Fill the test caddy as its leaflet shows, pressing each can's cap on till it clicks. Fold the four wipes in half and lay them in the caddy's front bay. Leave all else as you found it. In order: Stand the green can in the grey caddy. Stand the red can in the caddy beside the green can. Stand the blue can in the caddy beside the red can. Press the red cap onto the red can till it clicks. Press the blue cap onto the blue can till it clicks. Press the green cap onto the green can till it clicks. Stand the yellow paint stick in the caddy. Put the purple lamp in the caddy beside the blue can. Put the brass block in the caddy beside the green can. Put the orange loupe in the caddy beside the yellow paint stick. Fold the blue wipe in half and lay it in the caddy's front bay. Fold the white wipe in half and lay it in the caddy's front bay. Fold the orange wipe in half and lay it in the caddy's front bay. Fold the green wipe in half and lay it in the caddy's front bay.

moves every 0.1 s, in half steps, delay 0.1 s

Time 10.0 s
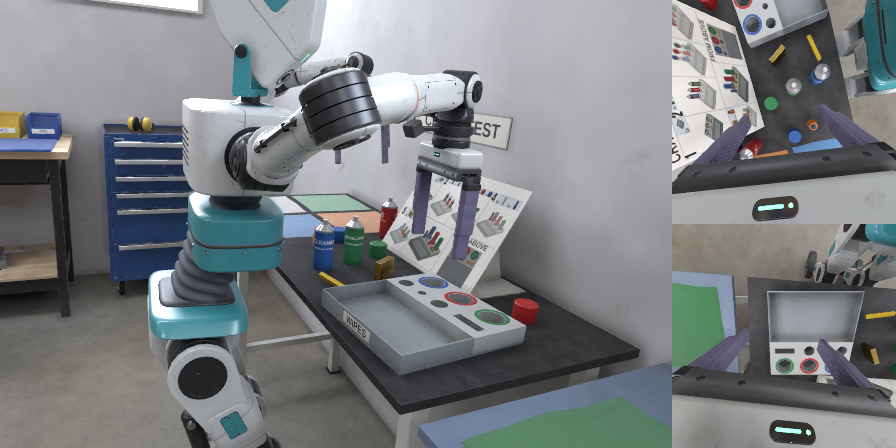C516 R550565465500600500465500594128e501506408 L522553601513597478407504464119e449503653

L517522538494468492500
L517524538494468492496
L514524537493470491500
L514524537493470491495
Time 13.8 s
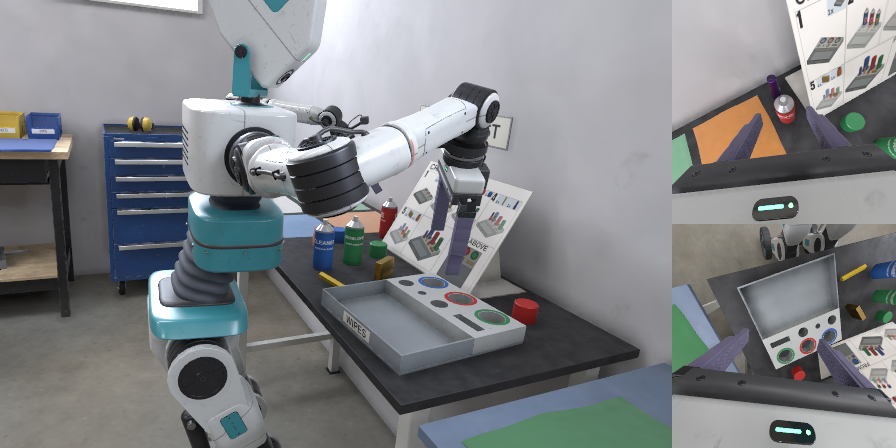C516 R555568469502595532502468595128e501533402 L539579644562579502504500400082e425524663

R517510558528520513500e527554512
R516506572528518516500e537566522
R514502586528516519500e550574534
R511500601525514526500e561564549
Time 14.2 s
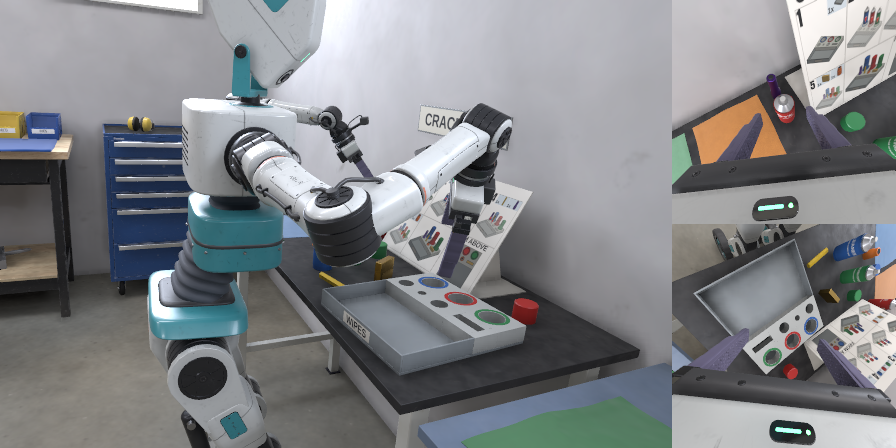C516 R558570483497585552521450584128e509547407 L539579644562579502504500400082e425524663

R503498617522512531500e567556559
R495492629518508532500e575542573
R485488636510506535500e577530585
R473484641503504536500e577514595
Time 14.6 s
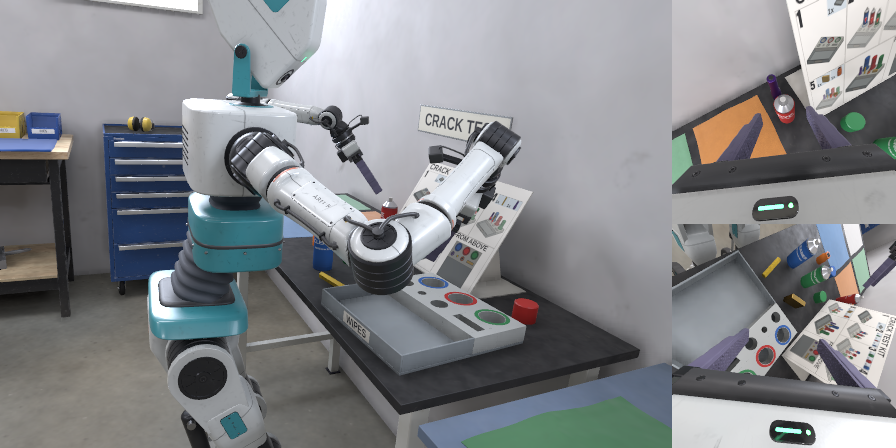C516 R558569510482575564540446574128e526557424 L539579644561579503504500400082e425524663

R460482641496502534500e572496598
R448482635488500530500e567480605
R441484625481500525500e558466607
R436486616475502520500e548454607
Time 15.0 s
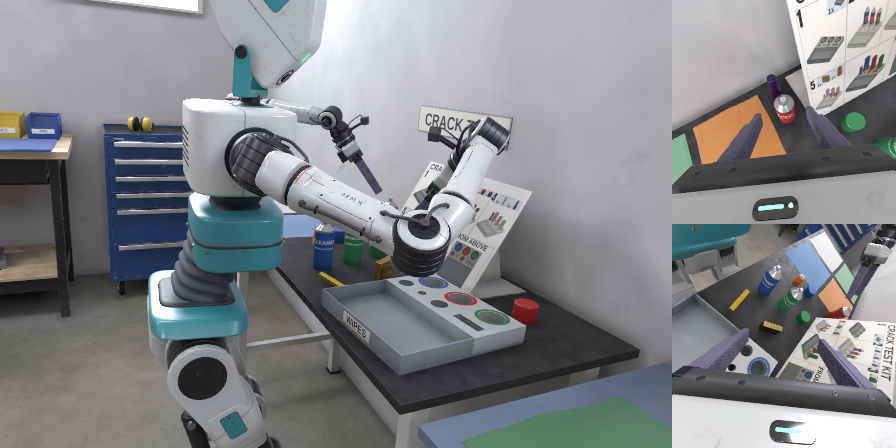C516 R548565540464573559552463577128e541553447 L539579644561579503504500400082e425524663

R433490606469502512500e538446610
R432496594467504506500e527436609
R435502579466508499500e514432596
R441508564465512492500e504428589 Le502498499
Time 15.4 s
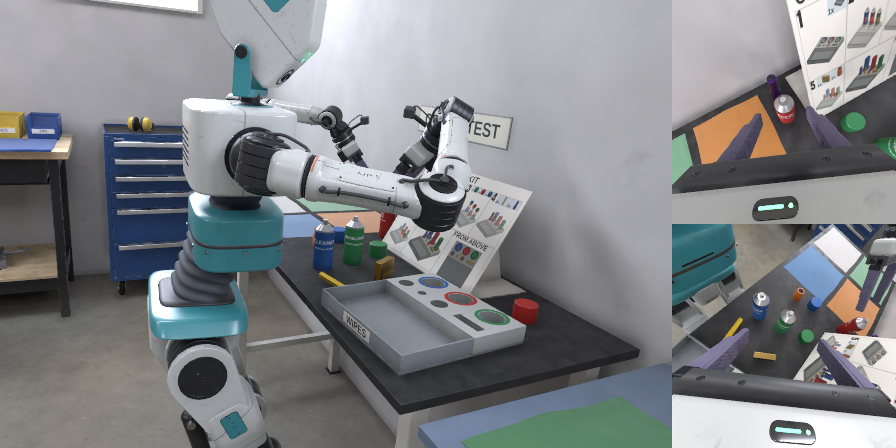C516 R533564563459582540556488582128e548538472 L539579645561579503504500400082e425524663

R449512555466514489500e494426586
R459514545468514485500e485428578
R469516535472516481500e480436569
R477518526476518479500e475440563
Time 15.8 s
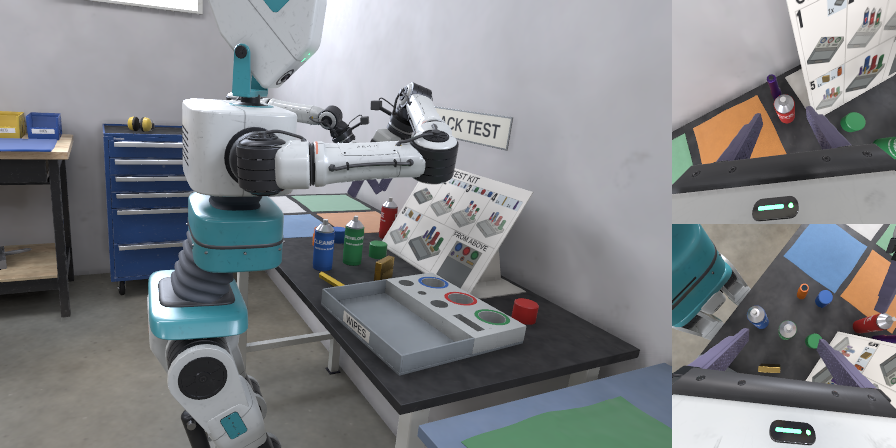C516 R523567574471594520564503577128e545523490 L539579645561579503504500400082e425524663

R485516520478518479500e472442555
R491516517481516479500e471452548
R497512512484514480500e472462542
R501510507488512481500e475466533
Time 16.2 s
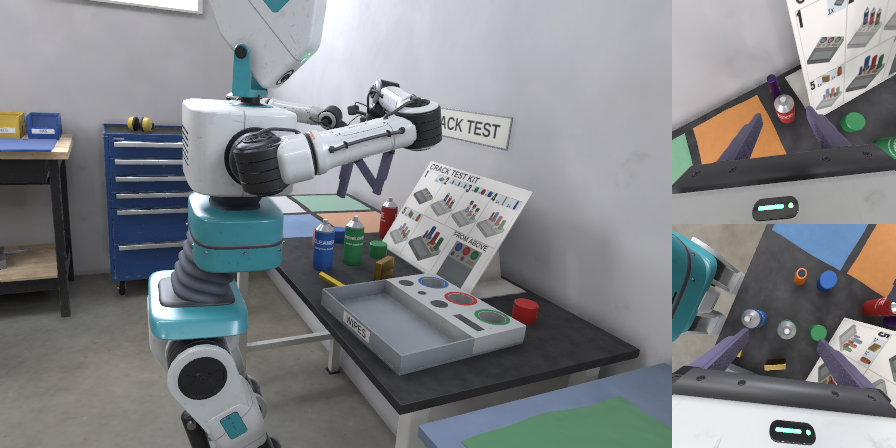C516 R520570578489599506574504567128e538512501 L539579645562579503504500400082e425524663

R501508504492510486500e480474523
R501504504494508489500e484480518
R502502503497506492500
hold
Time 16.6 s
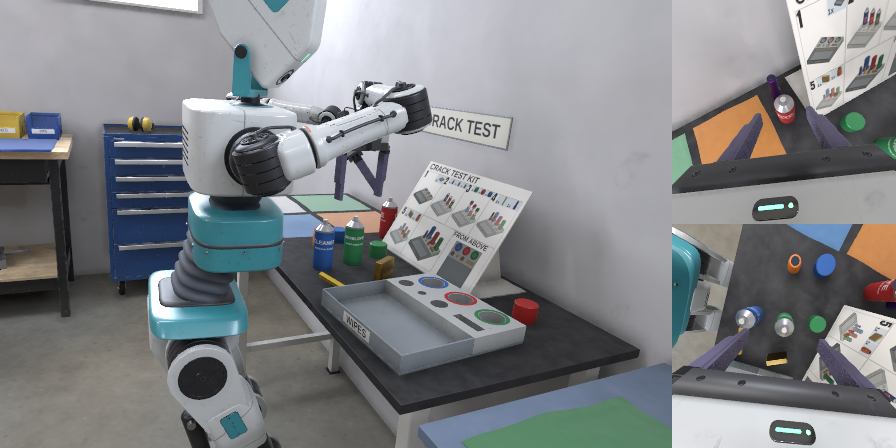C516 R520572579499600500579501561128e534507506 L539579644562579502504500400082e425524663

hold
R500512500500500500492 L506508501500500500497
R498524501500500500476 L513518500
R500536503 L518528501
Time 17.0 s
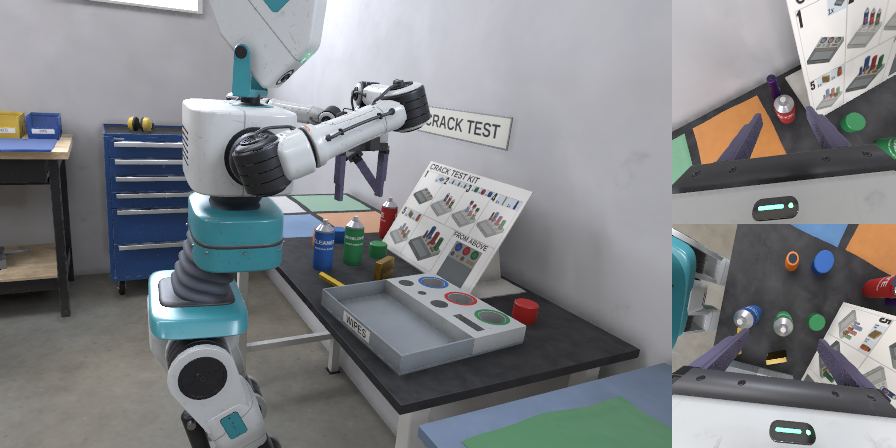C516 R520574580500600500580500561128e535509506 L540580644562579502504500400082e426523663

R501546502500500500460 L522534503
R500552500500500500460 L526540500500500500496
R500556500500500500466 L528542501500498500496
R500558503 L528542501
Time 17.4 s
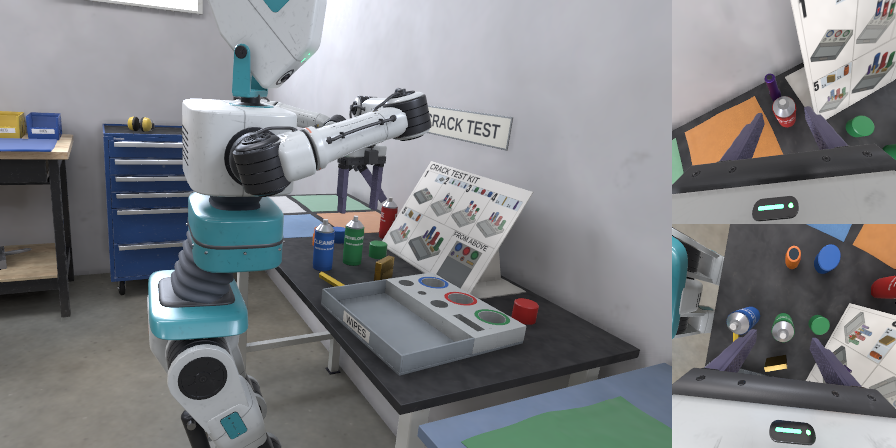C516 R520584580500600500580500560079e536514507 L545588645561579502504500400075e433524663

R498556501500500500497 L528542501
R500556500 L528544501e533500497
R500556500 L528542501e535502496
R500550500 L526538500e532504495
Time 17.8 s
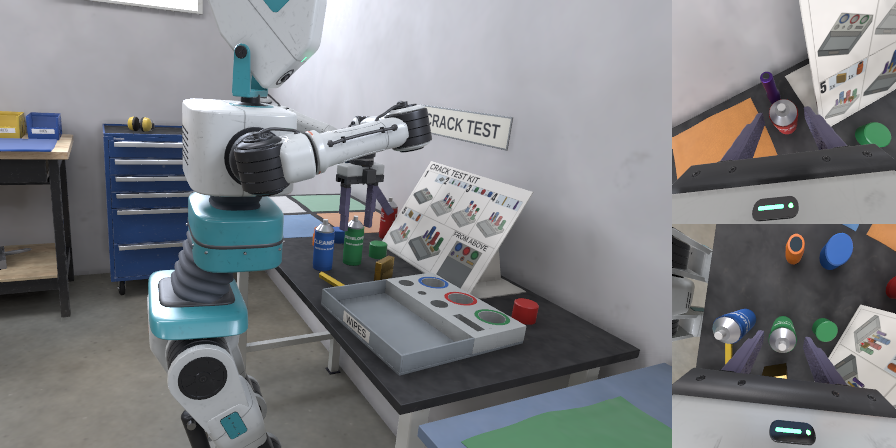C516 R520597580500600500580500560074e538520508 L551598645561579503504500400075e441524662

R500544500 L521532501500500500497
R500532500 L517524502
R500522500500500500497 L511516501
R500510500 L506508501
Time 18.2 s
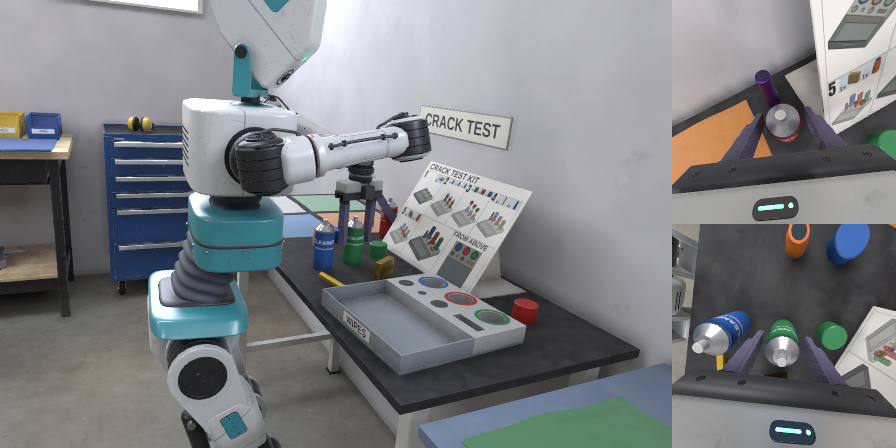C516 R520605580500600500580500560074e538524509 L556604645561579503504500400072e446525661

hold
R500500500
hold
hold
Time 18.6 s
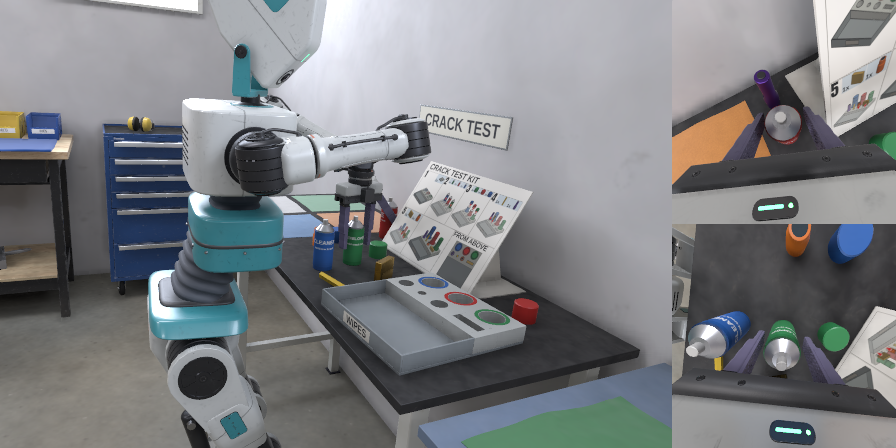C516 R520606580500600500580500560071e538524509 L556605645561579503504500400072e446526661

hold
hold
R500500500500500500493 L500500500500500500493
hold
R500500500500500500493
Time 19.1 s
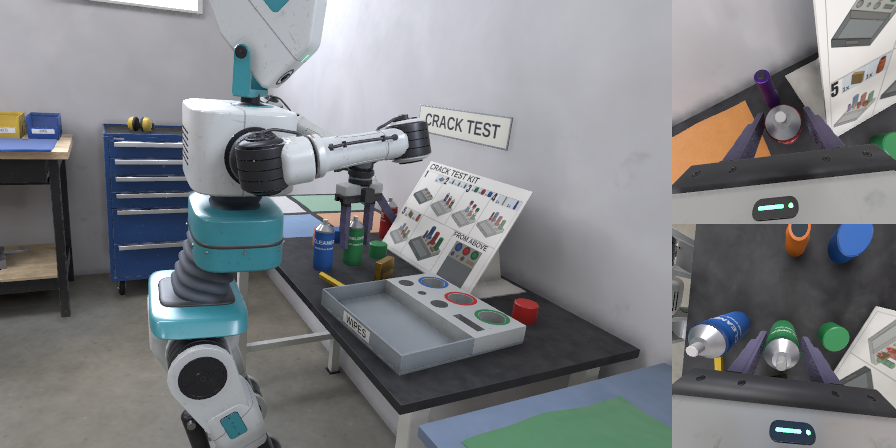C516 R520606580500600500580500560064e538524509 L556605645561579503504500400072e446526661

hold
R500500500500500500493 L500500500500500500493
L500500500500500500493
R500500500500500500493 L500500500500500500493
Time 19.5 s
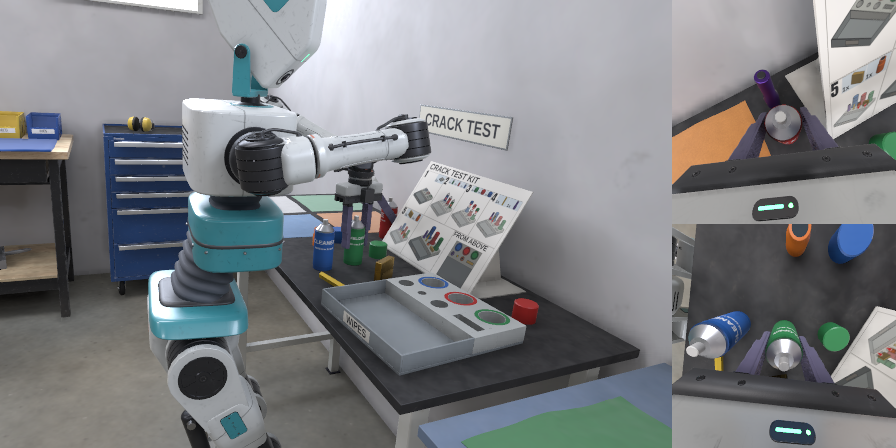C516 R520606580500600500580500560051e538524509 L556605645561579503504500400058e446526661

L500500500500500500493
L500500500500500500493
L500500500
hold
L500500500500500500493
L500500500500500500504
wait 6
R501484502
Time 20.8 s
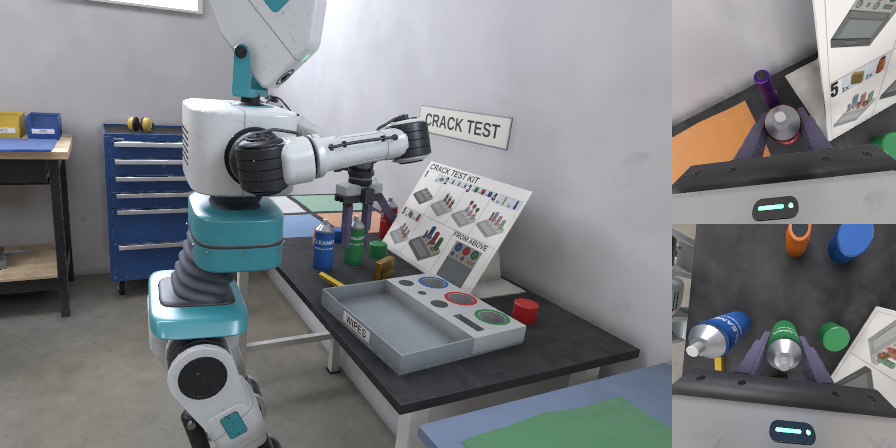C516 R520606580500600500580500560051e538524509 L556605645561579503504500400051e446526661

R501464502
R500442500
R502428499
R505426493
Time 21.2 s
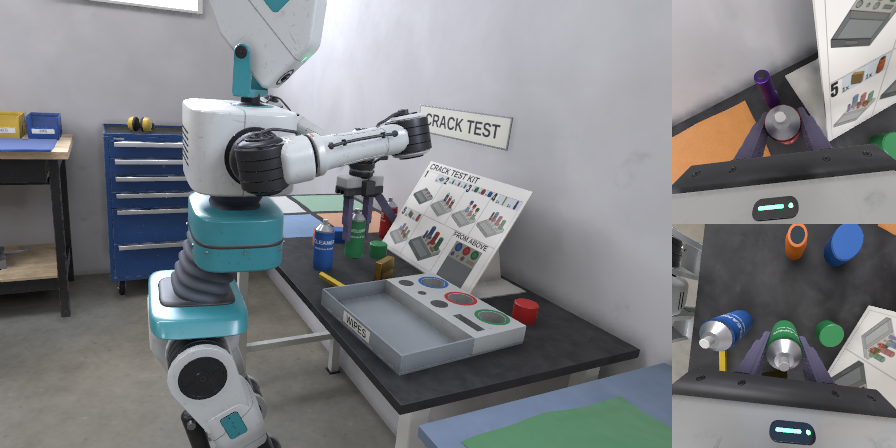C516 R520597580500600500580500560051e537519507 L556605645561579503504500400051e446526661

R512432486
R521446471
R529462459
R541480445
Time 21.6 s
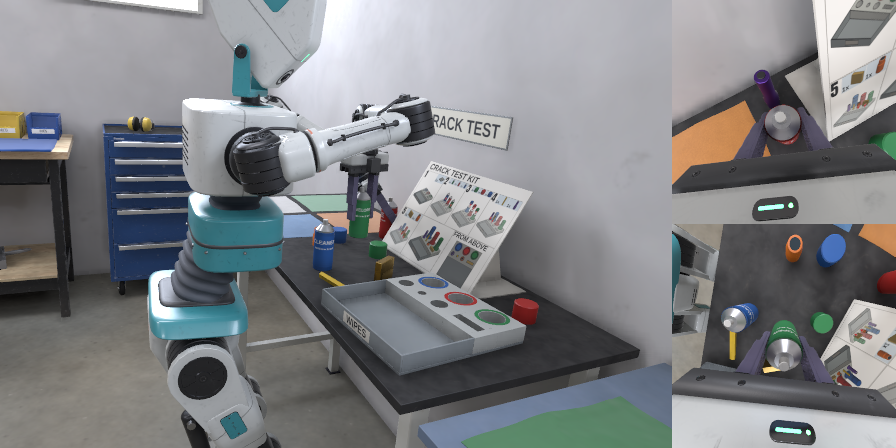C516 R523584575500600500580500560051e539513500 L556605645561579503504500400051e446526661

R547492437e518488430
R550498430e517494428
R551498429499500498500
R553500428
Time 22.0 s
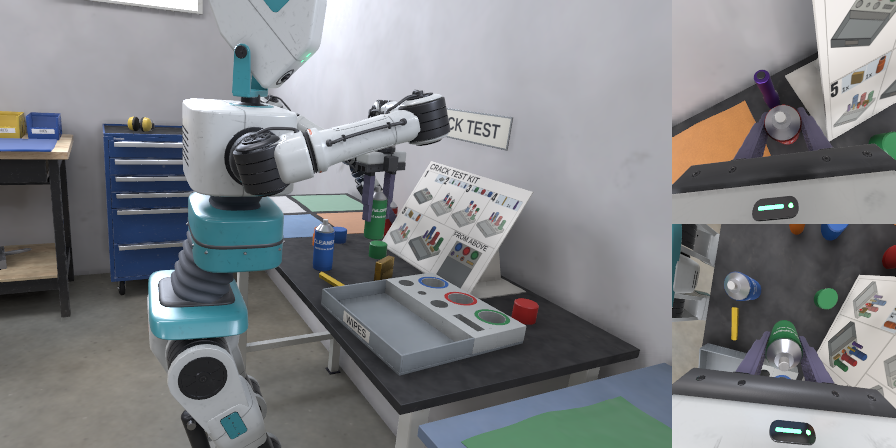C516 R534582561500600500580500560051e543512484 L556605645561579503504500400051e446526661

R553500428
R551500429
R551498429
R553498428
